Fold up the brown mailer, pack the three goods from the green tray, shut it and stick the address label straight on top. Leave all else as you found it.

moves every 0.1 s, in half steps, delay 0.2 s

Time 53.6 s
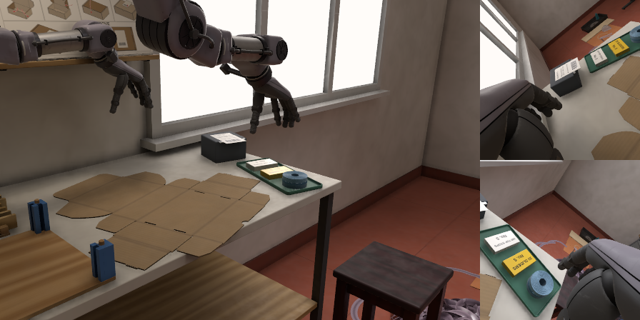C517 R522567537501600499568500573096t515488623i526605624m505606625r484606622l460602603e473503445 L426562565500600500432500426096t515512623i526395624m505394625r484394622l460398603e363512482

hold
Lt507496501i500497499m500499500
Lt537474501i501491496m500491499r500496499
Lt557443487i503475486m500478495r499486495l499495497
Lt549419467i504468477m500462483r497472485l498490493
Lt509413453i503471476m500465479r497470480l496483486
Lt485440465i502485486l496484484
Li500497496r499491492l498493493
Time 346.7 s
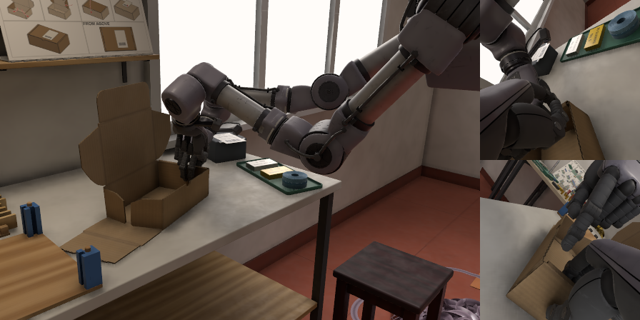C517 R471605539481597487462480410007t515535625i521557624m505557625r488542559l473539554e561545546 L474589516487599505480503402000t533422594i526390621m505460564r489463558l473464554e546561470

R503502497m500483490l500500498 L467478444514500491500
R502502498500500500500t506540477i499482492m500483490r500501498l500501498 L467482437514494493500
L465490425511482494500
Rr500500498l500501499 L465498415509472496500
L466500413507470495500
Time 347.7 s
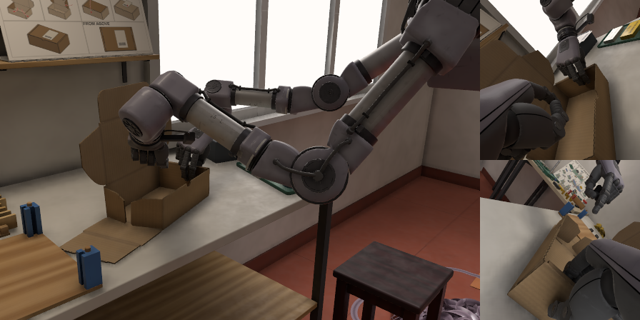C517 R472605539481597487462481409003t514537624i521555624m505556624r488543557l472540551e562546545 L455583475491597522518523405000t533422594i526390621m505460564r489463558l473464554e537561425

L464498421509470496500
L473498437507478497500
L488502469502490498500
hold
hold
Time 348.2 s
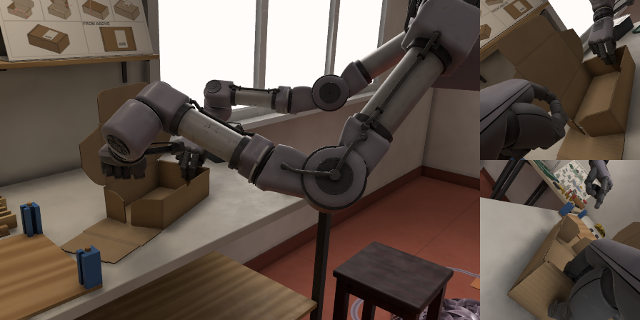C517 R472605539481597487462481409003t514537624i521555624m505556624r488543557l472540551e562546545 L449583460490596526537527411000t533422594i526390621m505460564r489463558l473464554e538557410

hold
R500500498
R502498500t508540478r500500499
R515498514498504500500
R532498532500508500500
R541500538500510500500
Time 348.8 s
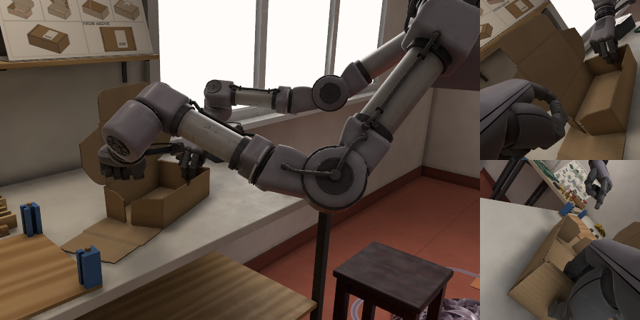C517 R472604539481597487462480410003t515537624i521556624m505556624r488543557l472540551e564548545 L449583460490596525536527411000t533422594i526390621m505460564r489463558l473464554e538557410

R543502538498510500500t506539478i498480490
R539500537498508500500
R537500537500508500500
R539502537500510500500
R537500535500508500500
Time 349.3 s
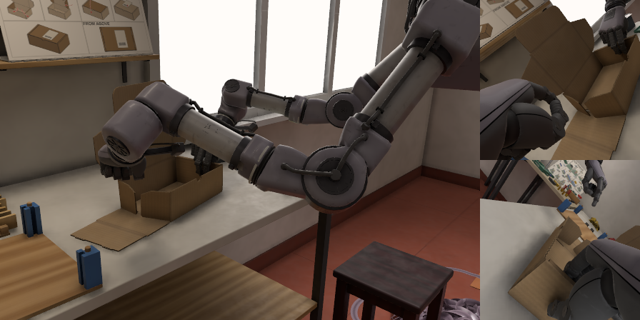C517 R483604550480597488454480413003t515538624i521556625m505556624r488543556l472540551e575559547 L449583460490596525536527411000t533422594i526390621m505460564r489463558l473464554e538557410

R524500522
R507500506500502500500
R498500500
hold
L500500500
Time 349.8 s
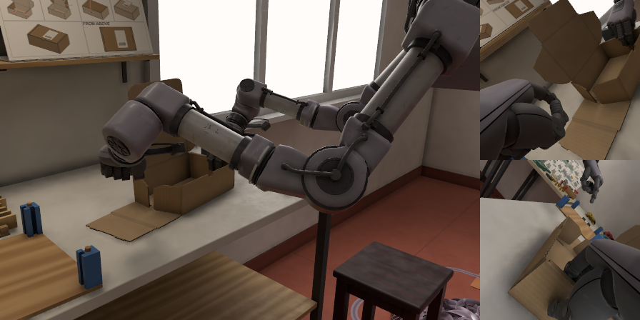C517 R489604555479597490450481416003t515538624i521556625m505556624r488543556l472540551e581563548 L449583460490596525536527411000t533422594i526390621m505460564r489463558l473464554e538557410

hold
R500500502
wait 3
R500502500
R500508500
R500514500498500500500
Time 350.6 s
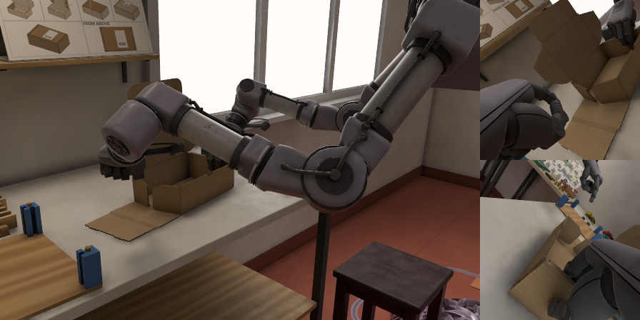C517 R489604556479597490450481416003t515538624i521556625m505556624r488543556l472540551e580563548 L449583460490596525536527411000t533422594i526390621m505460564r489463558l473464554e538557410

R502516500
R502518500
hold
Rt506540477i499482491
R502518500
hold
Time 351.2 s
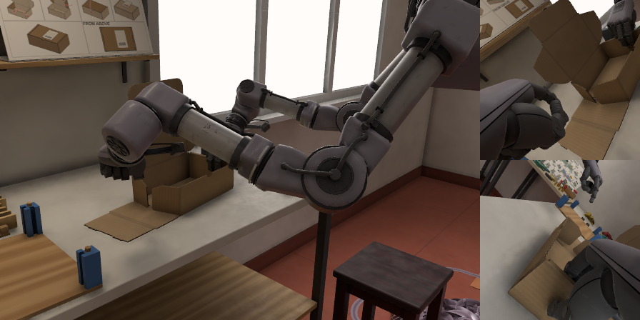C517 R489605556478597490450480416003t515538624i521556624m505556624r488544556l472540551e581563548 L449583460490596525536527411000t533422594i526390621m505460564r489463558l473464554e538557410

hold
B500502498
B501504497
R502518500498498498500 B501506495
R503518503 B501507493
R503518503499498496500 B501509492
R503518503499496496500 B501511491
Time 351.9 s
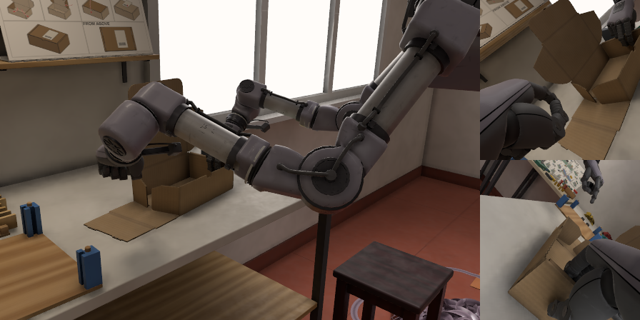C517 R489605556477597490450480416003t515538624i521556624m505556624r488544556l472540551e580563547 L447583461490596526535527410000t533422594i526390621m505460564r489463558l473464554e536557409

R503518503499496496500 B501512489
R503518503498496498500 B502513488
R505518505498496498500 B502514488
R505518505499496496500 B502515487
R503518503499494496500 B502515486
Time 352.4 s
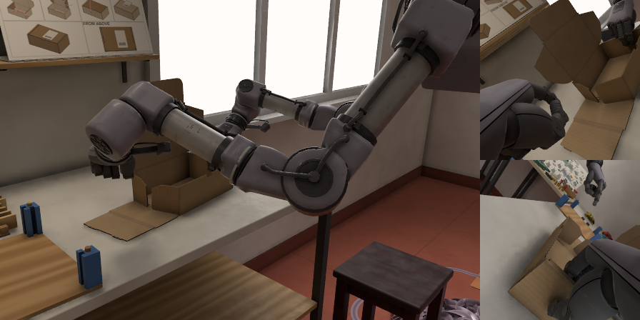C517 R489605556478597490450480416003t515538624i521556624m505556624r488544556l472540551e579562544 L443583462491596526531527409000t533422594i526390621m505460564r489463558l473464554e529557407

R505518505498494498500 B502515486
R505518505498496498500 B502516486
R505518505499496496500 B502516486
R505518505499496496500 B502515486
R505518505498496498500 B502515487
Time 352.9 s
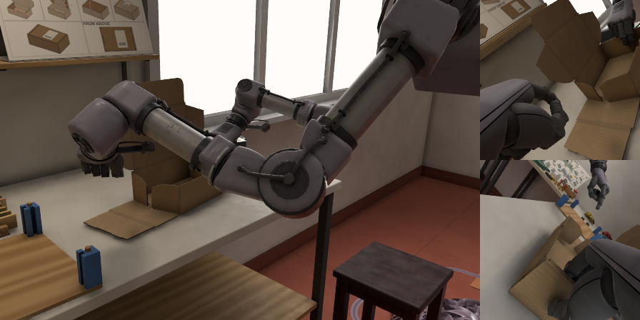C517 R489605556478597490450480416003t515538624i521556624m505556624r488544556l472540551e576561541 L437583464493596526526527407000t533422594i526390621m505460564r489463558l473464554e521557404

R505518505498496498500 B502514488
R505518505499496496500 B502513489
R505518503499496496500 B501511490
R505518503 B501509491
R505518503498498498500 B501508493
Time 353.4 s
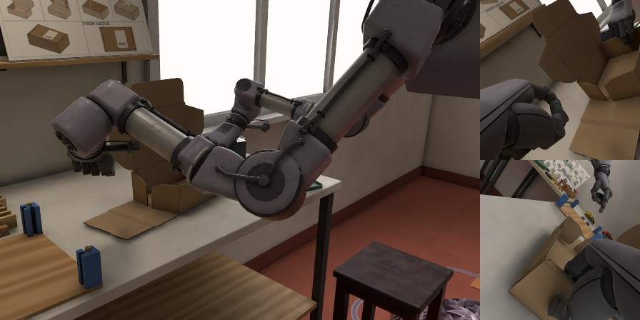C517 R489605556478597490450480416003t515538624i521556624m505556624r488544556l472540551e575560538 L433583466494596527522527406000t533422594i526390621m505460564r489463558l473464554e513557402

R505518503 B501507495
R505518503499498496500 B501505496
hold
B500501499
R504520501
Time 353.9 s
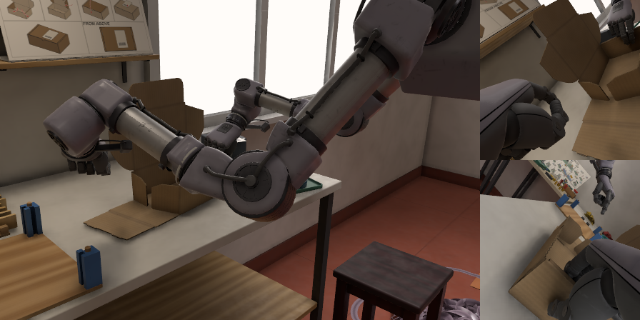C517 R489605556478597490450480416003t515538624i521556624m505556624r488544556l472540551e573560537 L431583466494596527520527406000t533422594i526390621m505460564r489463558l473464554e510557402

hold
hold
R506520501494502499500 L505516489497494487500
L509530477495486476500
R507520504494500501500 L510534473494482472500
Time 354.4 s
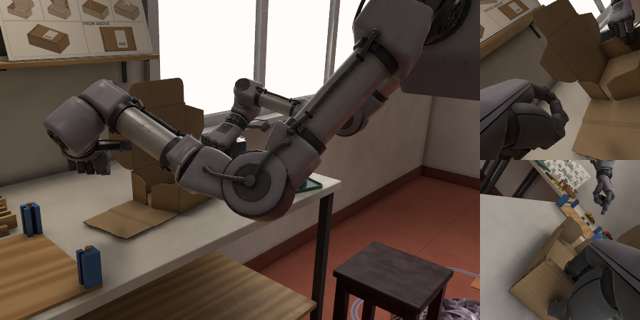C517 R489605556477597489450478416003t515538624i521556624m505556624r488544556l472540551e574560537 L432585465500597525525525406000t533422594i526390621m505460564r489463558l473464554e510557402

R505520503492500500500 L510534473494484472500
R505520503492502500500 L509532475494484472500
R506520501494502501500 L508532475494484472500
R506520501494500501500 L508532475494484472500
R506520501492500498500 L507530477494484472500
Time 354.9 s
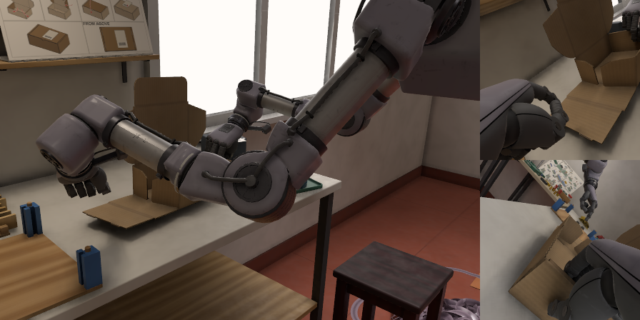C517 R489605557474595485451473417003t515538624i521556624m505556624r488544556l472540551e575560539 L435593459520595522543512410000t533422594i526390621m505460564r489463558l473464554e510557401

R506520501492500500500 L508532475492484472500
R506520501494500501500 L505528479493486474500
L505518487496492483500
R504520499497502497500 L501506494
hold
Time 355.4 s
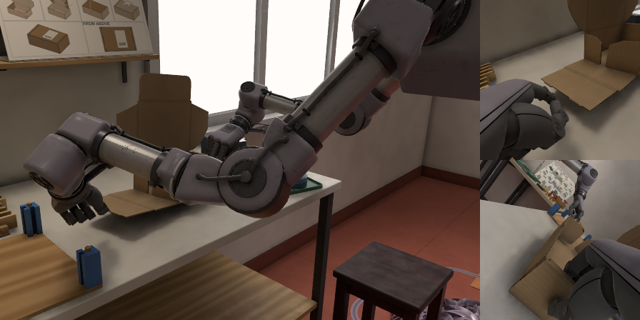C517 R489605558471594481452468418003t515538624i521557624m505556624r488544556l472540551e576560541 L437600453539590521555496417000t533422594i526390621m505460564r489463558l473464554e508556402

hold
R503520497499500496500
hold
L502500498
hold
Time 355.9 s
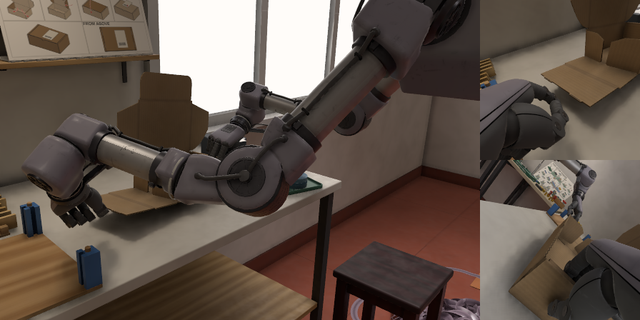C517 R489605558471594480452468418003t515538624i521557624m505556624r488544556l472540551e576560542 L437600453539590521555496417000t533422594i526390621m505460564r489463558l473464554e508555402

hold
hold
L503524503502498498500
L505548507
L508558510505500497500
L508554512
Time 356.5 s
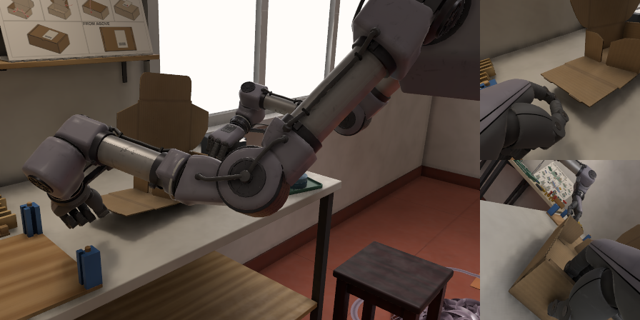C517 R489605558471594480452468418003t515538624i521556624m505556624r488544556l472540551e576560541 L437604454540589522555496417000t533422594i526390621m505460564r489463558l473464554e509556404

L516536522505500497500
L525516536507500495500
L528508539507500495500
L530506541507500495500
L531502546505500497500
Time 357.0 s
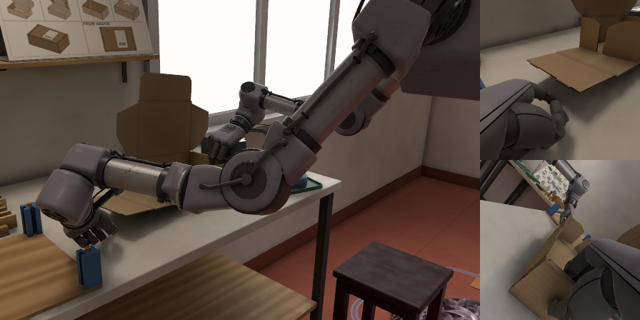C517 R489605558471594480452468418003t515538624i521557624m505556624r488544556l472540551e576560542 L442613461543586527555499416000t533422594i526390621m505460564r489463558l473464554e511559409

L534498548502500498500
L534498548502500498500
R503520497499500496500 L533498546
R500522492508500490500 L524492532
R497524487518500483500 L511484515
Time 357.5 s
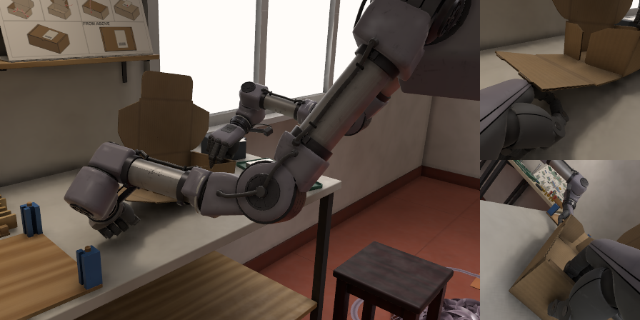C517 R489605558471594480452468419003t515538624i521557624m505556624r488543555l472540551e576560542 L451613475545584530555500417000t533422594i526390621m505460564r489463558l473464554e518565414

R494526480523500480500 L505482507
R494528480520500482500 L505484505502502500500
R495528485513500488500 L501488504505510505500
L494490501506516511500
L492488500507520514500
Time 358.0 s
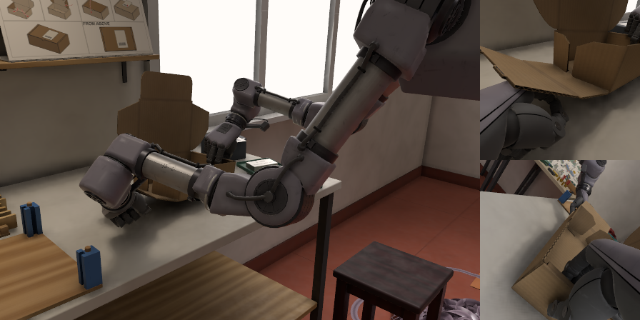C517 R489605557482598497449488415002t515537624i521555623m505554622r488543556l472540551e572559534 L453610479544584530552503415000t533422594i526390621m505460564r489463558l473464554e519565415

L494488501508522512500
L492490500508522512500
R501526488498500498500 L491490502507522514500
L493490505507522516500
L492492507509524516500
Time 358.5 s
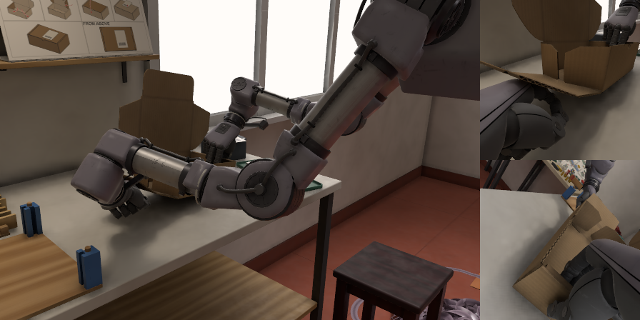C517 R489605557483598497449489415003t515537624i521555623m505554622r488543556l472540551e571559534 L451607480540587528533515407000t533422594i526390621m505460564r489463558l473464554e514562417

L492492507509526514500
L490490508509524514500
L492490508509524516500
L492492508509526516500
L492490510509526516500
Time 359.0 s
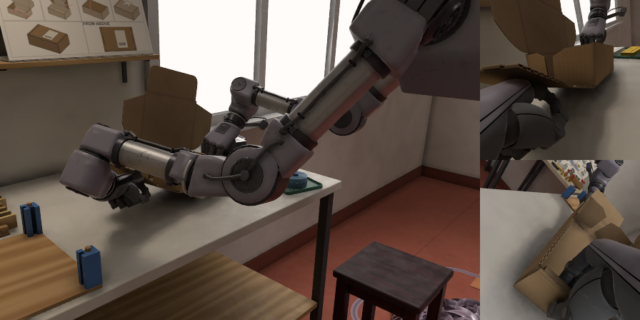C517 R489605557483598497449489415003t515536624i521554623m505553622r488543556l472540551e571559534 L449605483534590528511526404000t533422594i526390621m505460564r489463558l473464554e508558423

L493488513509526516500
L495490515507524516500
L495490515509526516500i500499500
L495488515509526514500
L495486515507524514500
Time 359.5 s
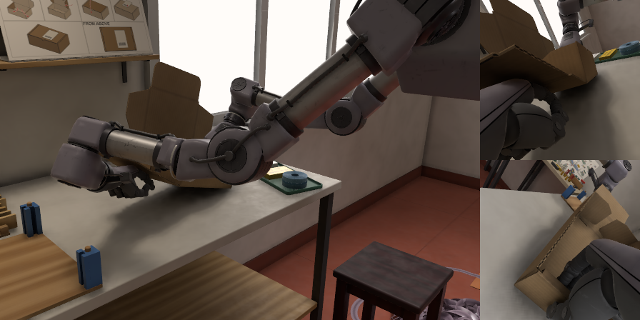C517 R489606558483598497449489415003t515535624i521553622m505553621r488543556l472540551e571559534 L447602488527592529483534408000t533422594i526391622m505460564r489463558l473464554e501551431

L495480513507522514500i500499499
L495474511507520514500i500498499
L494472509505520513500
L496472509504518511500
L502470511503510505500
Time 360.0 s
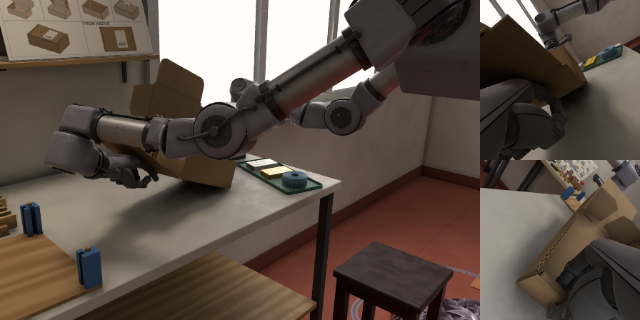C517 R488606557482598496449487415003t515535624i521553622m505553622r488543556l472540551e571559535 L445597493521593532459538417000t533422594i526391622m505460564r489463558l473464554e496543438

L508468510
L510468508500500500500
L510470510i500497498
L511484515
L512496519
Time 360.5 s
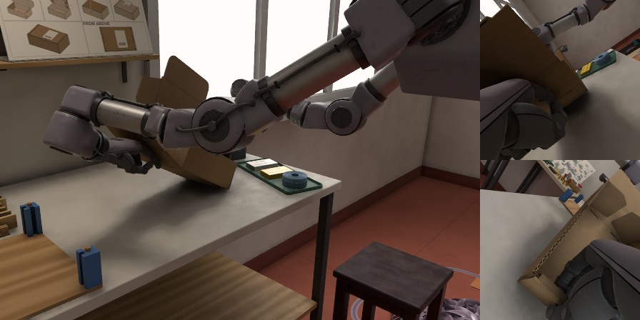C517 R488606556480598493449484415004t516534624i521554622m505554621r488543556l472540551e572559536 L445589496519593532452537420000t533422594i526393623m505460564r489463558l473464554e497544438

Rt505543477i499484494m500486494 Li501493497
L506500510i501492496
Li501491496
hold
L503500505i500497500
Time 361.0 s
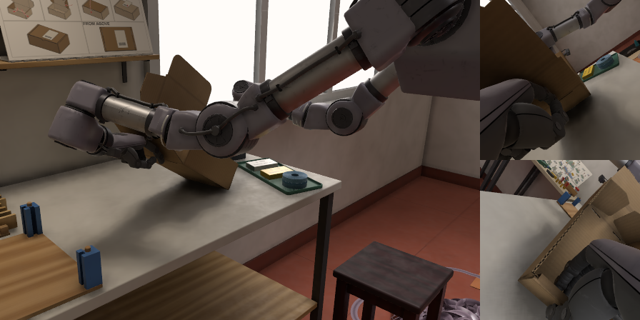C517 R488607556479597491450481416005t516534624i521555623m505554621r488543556l472540551e573559537 L447588498520592533452538421000t533422594i526392622m505460564r489463558l473464554e498545439

Ri499483492 Lt499507508i500500501m500501504
Lt497527524i500501501m500500522r500499502
L503500503t490564531i500503501m500474552r500499504l500500502
Lt487572521i500501501m500441554r500498506l500499504
Lt486560505m500443534r500498506
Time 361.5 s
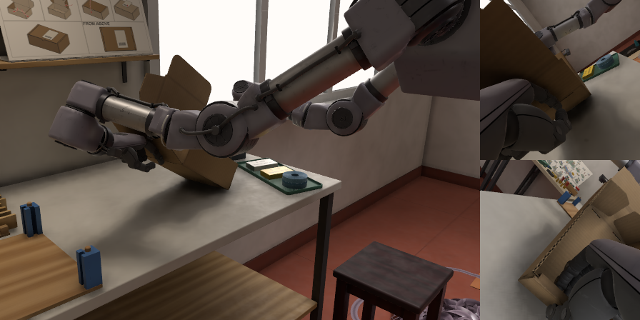C517 R488607556479597492450482415005t516534624i521555623m505554621r488543556l472540551e573559536 L447588498520592533452538421007t530450619i526398625m505459592r489462560l473464555e498545439

Lt491533497i500498500l500499503
Lt495515497i500498500m500477500
Lt498506498m500479498
Lm500478496
Lm500478494
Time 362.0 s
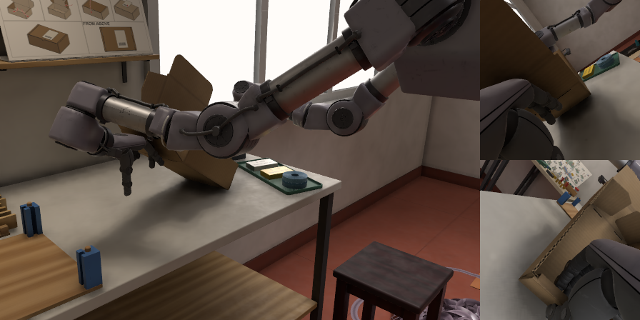C517 R488607556478597491450481416005t516534624i521555623m505555621r488543556l472540551e573559537 L447589498520592532453538420096t515511623i526396625m505404628r489460566l473463559e498545439

R501512494513500488500t501523492i499490497m500492498 Lm500480493
R503508497510500490500t499500500i500499500m500499500
R502504498508500492500t499500500i500501500m500500501
R502498502505500495500t499501500m500500499 Lm500495497
R502492502503500497500t500503499m500500499 Lm500500499
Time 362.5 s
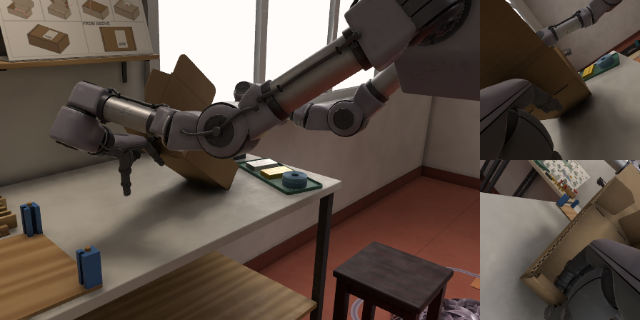C517 R489607556478597489450480416012t517529625i521557623m505556622r488543556l472540551e574560537 L447588498520593532453538420096t515512623i526397625m505382622r489460566l473463559e498545439

R502488502t500503499i500501500m500501499 Lm500502500
R500488500t500499499i500505500m500505500 Lm500503500
R498488500t499493499i501512501m500512502r500498504l500498504 Lm500504501
R498490500t499490499i501516501m500513503r500499505l501497505 Lm500505502
R500494500502500500500t499491499i501512501m500509503r500499505l501498506 Lm500507503
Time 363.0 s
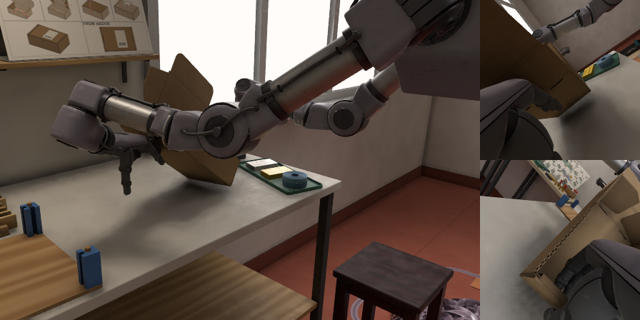C517 R489604556479597490450481416020t516527624i522563624m505562622r488543557l472540552e573559537 L447588498519593532453538420096t515512623i526397625m505385622r489460566l473463559e499545439

Rt499497500i500504501r500499505l500499504 Lm500507503
Ri500499501m500502501r500499504l500500503
Rt500502501r500499504
Rr500499502 Lt505497501i500495498
Lt532478502i501488495m500492499r500501506l500500501
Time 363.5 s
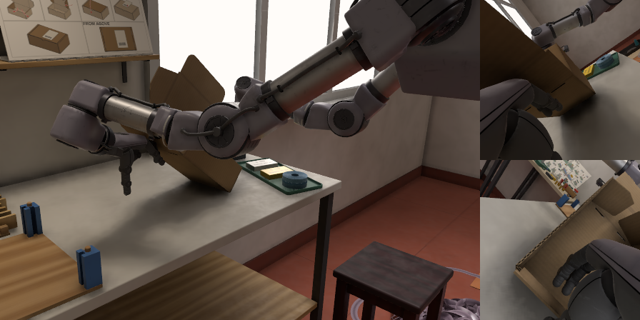C517 R489604556479597491450481416037t515520624i523573625m505572625r489541565l473538559e573560536 L447588498519593532452538420096t515512623i526397625m505393625r489460566l473463559e499545439

Lt556448490i503472484m500480496r500491533l501501513
Lt552422470i504466476m500462484r497450553l496478540
Lt516413454i503472476m500465480r492406530l487434537
Lt484433461i502485485m500481487r492407495l483419510
Li501496495m500492492l488443488
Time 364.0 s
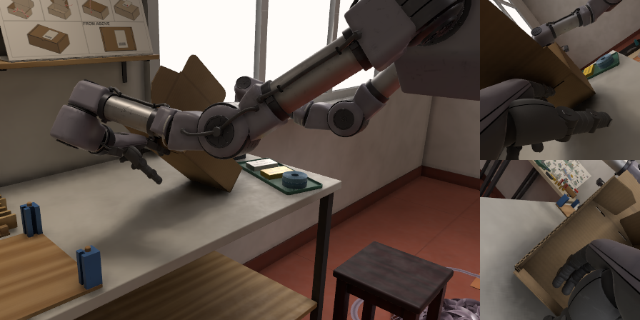C517 R489604556479597491450481416036t515521624i523573625m505572625r489540566l473538559e573560536 L447588498519593532452537420058t580432595i530362604m505356612r485411622l469439602e499545439

Lt489490495i500501500m500498498
Lt497504507i499505505m500519513r501506505l499498498
Lt493511513i498513511m500577517r505554522l504518511
Lt484516516i498518513m500605479r509597497l513562508
Lt476518512i498520512m500580443r507589454l516578474
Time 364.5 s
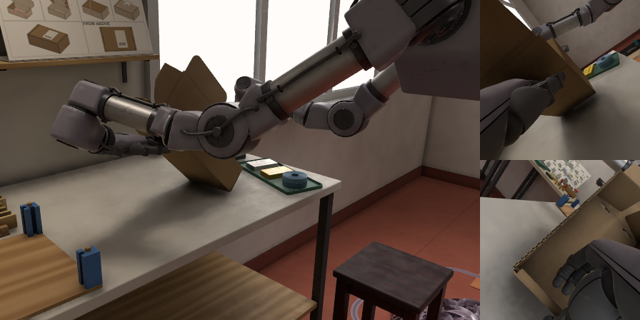C517 R489604556479597491450481416036t515521624i523573625m505572625r489540566l473538559e573560536 L447588498519593532452537420014t558403583i529368609m505381624r482375613l458388594e499545439

Lt483512506i499513506m500531445r503547441l511555453
Li499506502r500509464l503518459
Lt497504502i500504501m500499493l500501486
Lt498502502i500497498r500499495l500499495
L497500495t498501501m500500499
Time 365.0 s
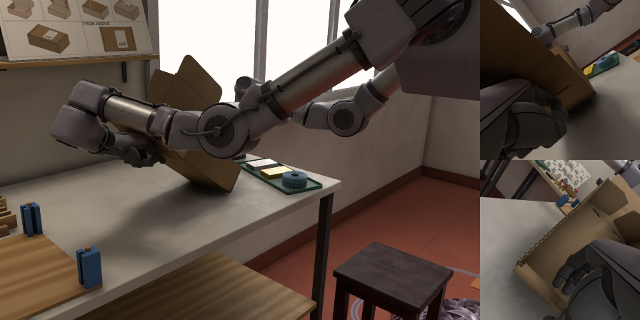C517 R489604556479597491450481416036t515521624i523573625m505572625r489540566l473538559e573560536 L447588498519593532452538420000t535421594i526395624m505460565r489463562l473464557e499545439

L490496488t499500499i501494497
L483508482
L482534478
L488546479498496498500
L500540484495488493500
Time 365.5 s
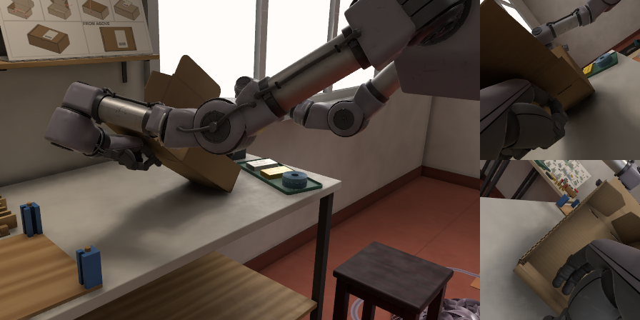C517 R489604556479597491450481416036t515521624i523573625m505572625r489540566l473538559e574560536 L445592495519593532453538420000t533422594i526394624m505460564r489462559l473463554e496542439

L505532487492482490500
L507530487492482490500
R498500500 L505524487492480488500
R497500497 L504518482491478486500
R497500495 L505514479491476486500
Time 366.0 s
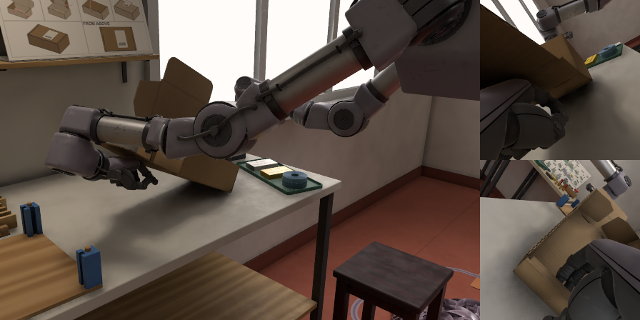C517 R489604556479597491450481416036t515521624i523573625m505572625r489540566l473538559e573560536 L445600491524592530469536412000t533422594i526394624m505460564r489462559l473463554e498546435

R497500493 L505512479491474486500
R497500495 L507510479491474484500
R497500495 L506508483491476486500
R497500497 L506510483491474486500
R497502497 L508510483491474486500
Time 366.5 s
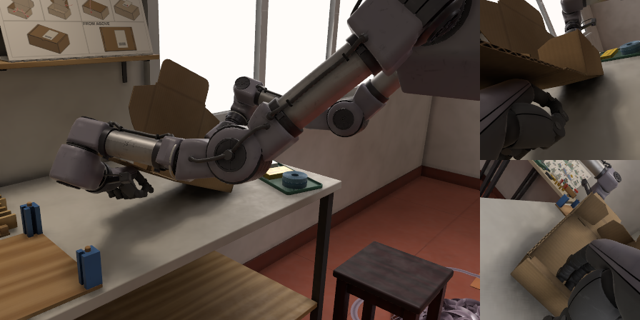C517 R488603555479597491450481416036t515521624i523573625m505572625r489540566l473538559e573559535 L447604485530591528496530405000t533422594i526394624m505460564r489462559l473463554e504554427

R498500498 L509510486491474484500
R498500498 L509510488491476484500
R497500497 L509510488489476485500
R497500495 L506508489491476486500
L508508490491476486500
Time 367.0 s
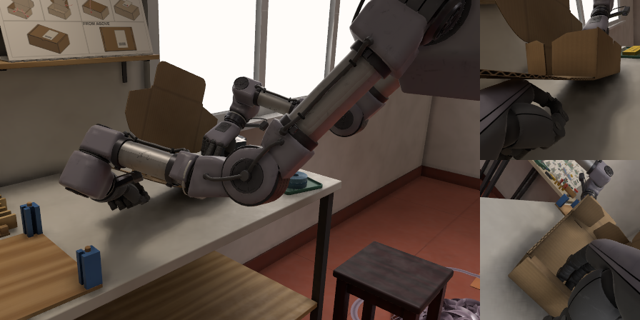C517 R488604554479597491450481416036t515521624i523573625m505572625r489540566l473538559e572559535 L450606481537589527523520405000t533422594i526394624m505460564r489462559l473463554e511560420

L508508492491476486500
L507510495492478488500
L507510495492480488500
L507510495493480486500
L505508495493478486500
